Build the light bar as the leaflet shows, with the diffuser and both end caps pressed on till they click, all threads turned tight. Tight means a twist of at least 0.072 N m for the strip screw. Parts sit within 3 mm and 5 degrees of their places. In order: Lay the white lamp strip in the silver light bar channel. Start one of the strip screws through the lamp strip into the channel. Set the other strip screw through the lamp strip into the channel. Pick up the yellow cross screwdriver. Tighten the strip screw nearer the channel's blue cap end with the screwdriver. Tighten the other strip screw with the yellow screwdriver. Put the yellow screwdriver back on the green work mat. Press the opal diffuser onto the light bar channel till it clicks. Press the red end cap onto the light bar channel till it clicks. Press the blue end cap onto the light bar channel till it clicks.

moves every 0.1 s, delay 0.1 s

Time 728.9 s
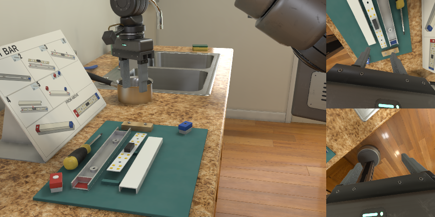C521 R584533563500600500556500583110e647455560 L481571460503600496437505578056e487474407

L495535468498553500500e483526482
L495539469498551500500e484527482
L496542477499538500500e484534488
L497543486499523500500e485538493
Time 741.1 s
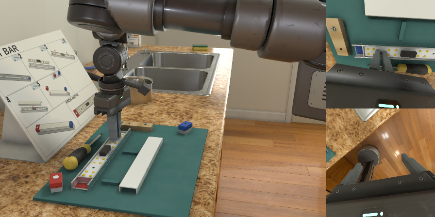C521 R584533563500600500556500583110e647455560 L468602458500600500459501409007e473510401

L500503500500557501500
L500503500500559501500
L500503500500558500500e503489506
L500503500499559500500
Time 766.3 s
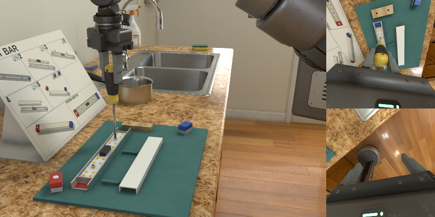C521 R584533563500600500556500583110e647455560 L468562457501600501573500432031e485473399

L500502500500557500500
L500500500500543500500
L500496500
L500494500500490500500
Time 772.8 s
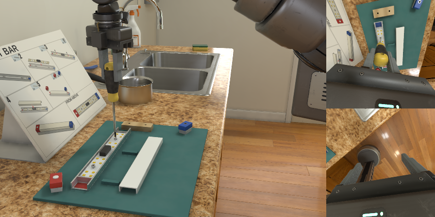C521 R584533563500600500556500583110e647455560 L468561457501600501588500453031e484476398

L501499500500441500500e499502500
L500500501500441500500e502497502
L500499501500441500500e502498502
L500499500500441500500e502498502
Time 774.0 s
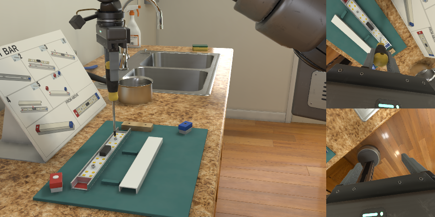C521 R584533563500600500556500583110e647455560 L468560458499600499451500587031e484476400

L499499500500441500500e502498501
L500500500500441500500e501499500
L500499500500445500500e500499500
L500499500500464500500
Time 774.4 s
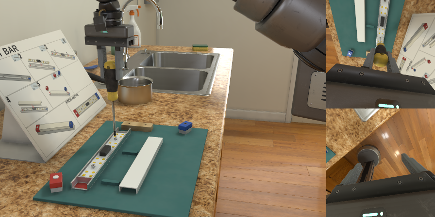C521 R584533563500600500556500583110e647455560 L468560458500600499402500521031e484476400

L500500499500486500500
hold
hold
hold
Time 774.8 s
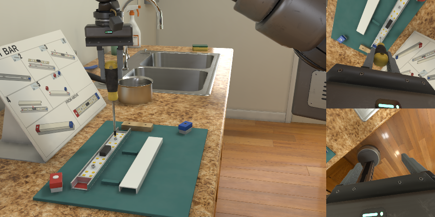C521 R584533563500600500556500583110e647455560 L468560458500600499401500488031e483476400

L501505500500499500500
L501509500500502500500
L500508500500523500500e502499503
L500503500500545500500e506491503
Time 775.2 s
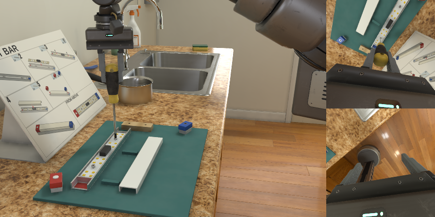C521 R584533563500600500556500583110e647455560 L468563458500600499400500492031e483477400

L500502500500558500500
L501502500500560501500
L500502500500560500500e501498500
L500502500500560500500
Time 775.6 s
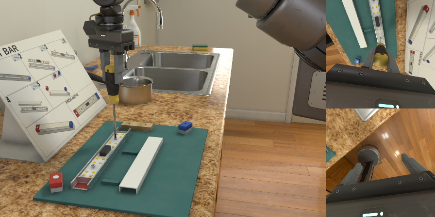C521 R584533563500600500556500583110e647455560 L468563458499600499425500567031e485474401

L500502500500561500500e499501499
L500502500500560500500
L500502500500561500500e497504497
L500502499500561500500
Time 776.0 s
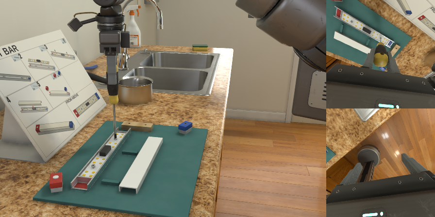C521 R584533563500600500556500583110e647455560 L468563458499600500502500600031e485473401

L500502499500561500500e498502496
L499502499500561500500e498503496
L499502500500561500500
L499502500500561500500e498502497
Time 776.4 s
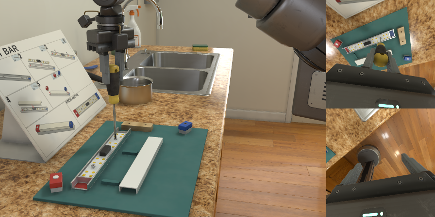C521 R584533563500600500556500583110e647455560 L468563458499600501578500562031e485474399

L500502500500560500500
L500502500500561500500e498503498
L499502500500561500500
L499502500500561500500e498504498
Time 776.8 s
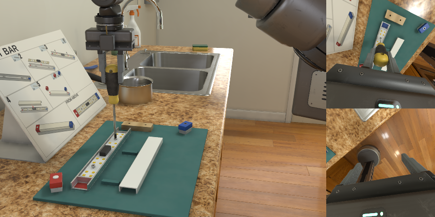C521 R584533563500600500556500583110e647455560 L468563457500600501598500481031e485474399

L499502500501560500500
L499502500500560500500
L499502500500561500500
L500501500500556500500
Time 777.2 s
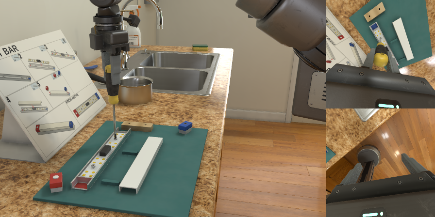C521 R584533563500600500556500583110e647455560 L468563457501600501549500413031e485473399

L500498500500534500500
L500494500500506500500
L500494500500475500500
L500497500500453500500
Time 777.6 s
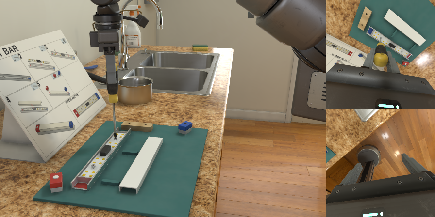C521 R584533563500600500556500583110e647455560 L468561457501600501517500401031e487471400

L501499500500443500500
L500499500500441500500
L500499500500441500500
L500500500501440500500e497504497
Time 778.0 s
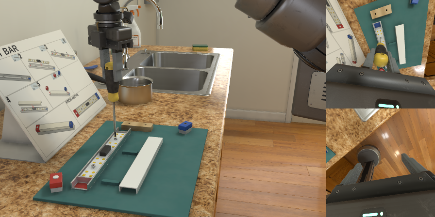C521 R584533563500600500556500583110e647455560 L468561457500600501583500444031e485474399

L501499500501440500500
L501499499500441500500
L501499500500441500500e498504501
L500500500500441499500e501498502
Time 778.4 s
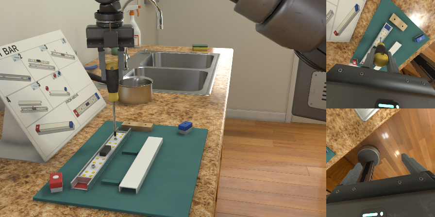C521 R584533563500600500556500583110e647455560 L468561457499600501597500526031e483477398

L500499501500441500500
L500499501500441500500e502497503
L501499500500440500500
L500499500500441500500e503496502
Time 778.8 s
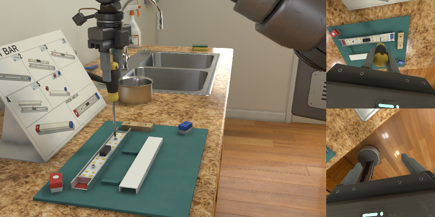C521 R584533563500600500556500583110e647455560 L468561458499600500543500590031e483476399

L500500500500441500500
L500499500500440500500e502497503
L500500500500440500500e501498502
L500499500500441500500e501499502
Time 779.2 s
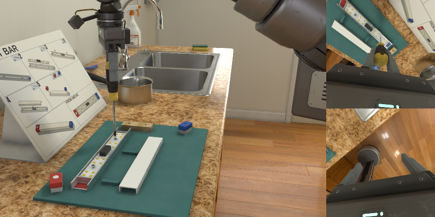C521 R584533563500600500556500583110e647455560 L468561458499600499461500592031e483476400

L500499500500440500500e501499502
L500499500500441500500
L500499500500441500500e501499500
L500500499500445499500e501499499
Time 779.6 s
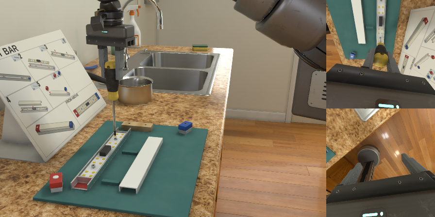C521 R584533563500600500556500583110e647455560 L468560458500600498405500530031e484476401

L500499499500465500500
L500499500500486500500
hold
hold
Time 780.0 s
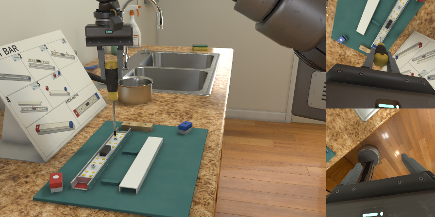C521 R584533563500600500556500583110e647455560 L468560458501600498401500488031e484476401

hold
L500506499500498500500
L501510499500500500500
L501508500500520500500
L500503500500542500500
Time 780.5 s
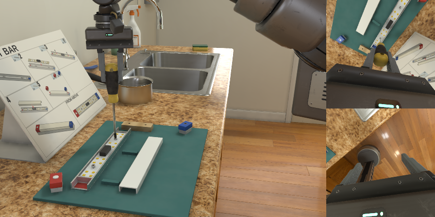C521 R584533563500600500556500583110e647455560 L468562458501600499401500488031e483477401

L500502500500554500500e506490502
L500502500500555500500
L500502500500556500500
L500502500500556500500e501498499
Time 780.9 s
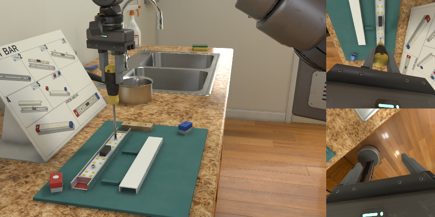C521 R584533563500600500556500583110e647455560 L468563458499600499415500553031e485474401

L500502500500556500500
L500502499500556500500e498503497
L500502499500557500500
L500502499500556500500e497503497
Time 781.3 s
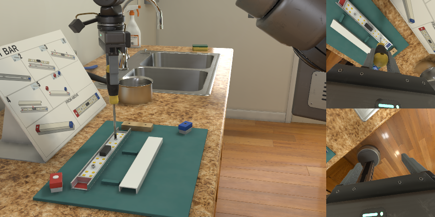C521 R584533563500600500556500583110e647455560 L468563458498600499479500598031e485473401

L500502499500556500500
L500502499500556500500e499501498
L499502500500556500500e497505497
L499502500500556500500
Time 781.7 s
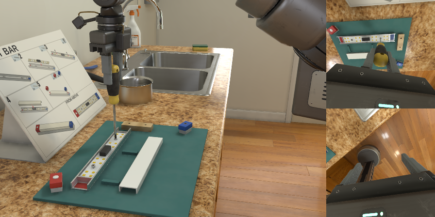C521 R584533563500600500556500583110e647455560 L468563457498600501556500583031e485473400

L499502500500556500500e498503498
L500502499500556500500
L500502500500556500500e498503498
L499502500500556500500
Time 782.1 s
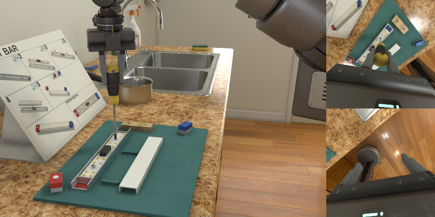C521 R584533563500600500556500583110e647455560 L468563457499600501598500518031e485474399

L499502500500556500500
L499502499500557500500e498503499
L500502500500556500500
L499501500500552500500
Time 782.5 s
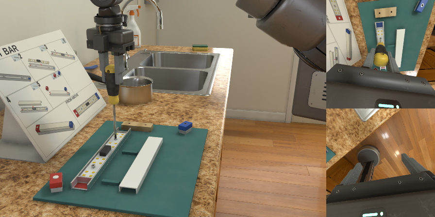C521 R584533563500600500556500583110e647455560 L468563457500600501581501442031e485474399

L499498500500532500500
L500495500500506500500
L500494500500477500500
L500495500500457500500
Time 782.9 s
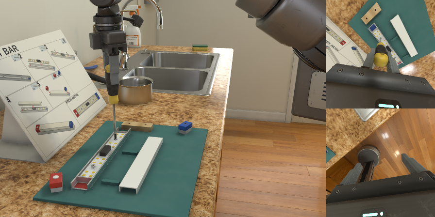C521 R584533563500600500556500583110e647455560 L468562457501600501547500412031e485473399

L500498499500448500500
L500499499500446500500e497505497
L500499500500446500500
L501498501500446500500
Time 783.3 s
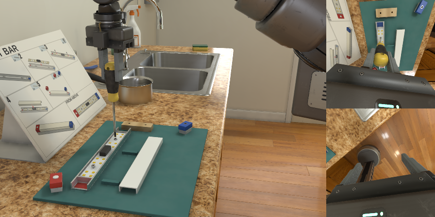C521 R584533563500600500556500583110e647455560 L468561457500600501592500462031e484475398

L501498500500446500500e497505499
L501499500500450500500e499501500
L500499500500468500500
hold
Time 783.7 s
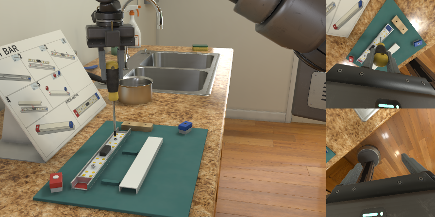C521 R584533563500600500556500583110e647455560 L468560457499600501593500536031e483477398

hold
L501500500500500500500
hold
hold
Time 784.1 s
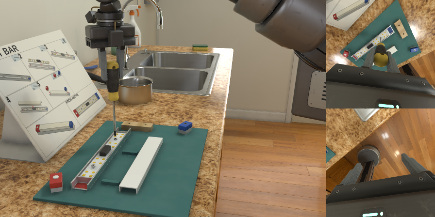C521 R584533563500600500556500583110e647455560 L468561458499600501589500546031e483477398

L500505499500499500500
L500510499501501500500
L500508500501522500500
L500503500500545500500e504493501
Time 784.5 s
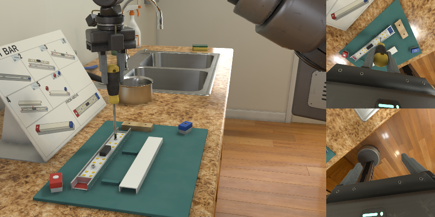C521 R584533563500600500556500583110e647455560 L468563457499600502590500544031e482478398

L500502500500557500500
L500502500500560500500
L500502500500561500500
L500502500500557500500e501499501
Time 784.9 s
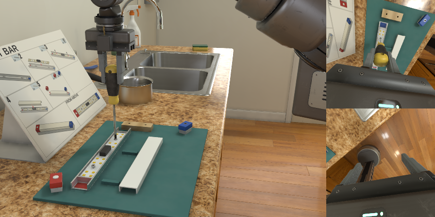C521 R584533563500600500556500583110e647455560 L468563457500600502594501466031e484475398

L500502500500537500500
hold
L500502500500504499500
hold
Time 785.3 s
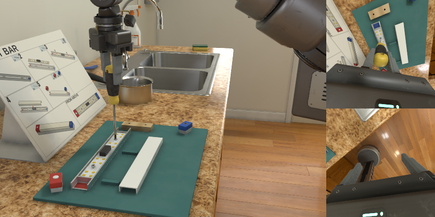C521 R584533563500600500556500583110e647455560 L468563457501600502572501430031e484474399

hold
hold
L500500499501498500500
L500498499501496500500
L500494500
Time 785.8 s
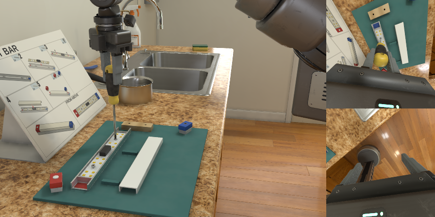C521 R584533563500600500556500583110e647455560 L468563457501600502572501430031e484474399

L500488500500496500500
L500483497500486500500
L499481493500473500500
L498487489500459500500
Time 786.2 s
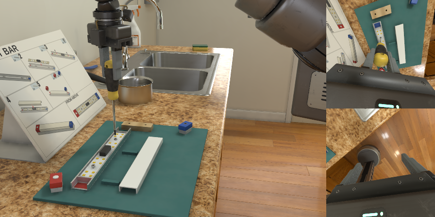C521 R584533563500600500556500583110e647455560 L468559457501600502579501438031e485473397

L497495487500450499500
L496500486500447499500e497502488
L496500486500446500500e500497488
L497499486500446500500e499500488
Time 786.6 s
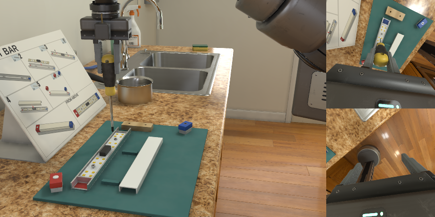C521 R584533563500600500556500583110e647455560 L467556452500600502600500500031e484473392

L498499486500445500500e500500489
L498500485499445500500e501498490
L497500485500446500500e499500490
L496500486500445500500e501497490
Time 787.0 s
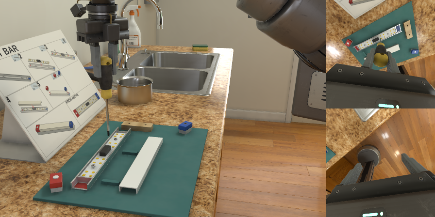C521 R584533563500600500556500583110e647455560 L466555446498600501570500571031e484473387

L497500486500445500500e501498490
L498499486500445500500e500501490
L498500486500445500500e500501490
L497500486500446500500e501498491
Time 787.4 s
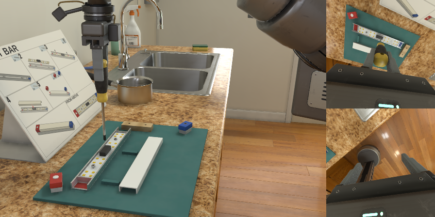C521 R584533563500600500556500583110e647455560 L464556440498600500499500600031e484473382

L497500486500445499500e500500490
L497499486500446499500e501499490
L497499486500446500500e502499490
L498499486500446500500e501501489
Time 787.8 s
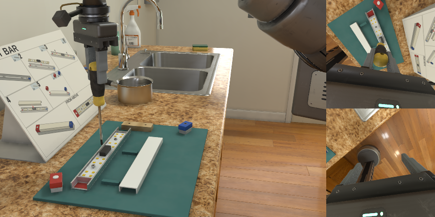C521 R584533563500600500556500583110e647455560 L463556434499600499428501570031e484473378

L498500486500445500500e498505488
L497500486500445500500e501500489
L497500486500445500500e502499489
L498499487500446500500e501503487
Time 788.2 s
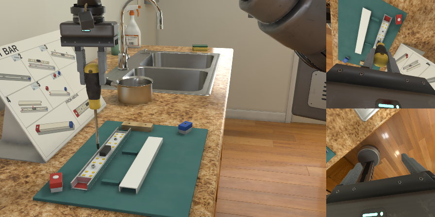C521 R584533563500600500556500583110e647455560 L462556428500600498400500498031e484473373

L498500487500447499500e499505487
L498502487500450499500e502500489
L497505488500456500500e501501490
L499509493500470500500e499505492
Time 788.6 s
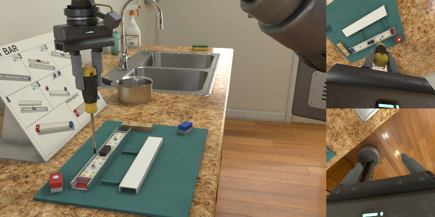C521 R584533563500600500556500583110e647455560 L461556423502600499429501430031e485474368

L500511497500484500500
L500508499
L500503500
L500500500500500500500
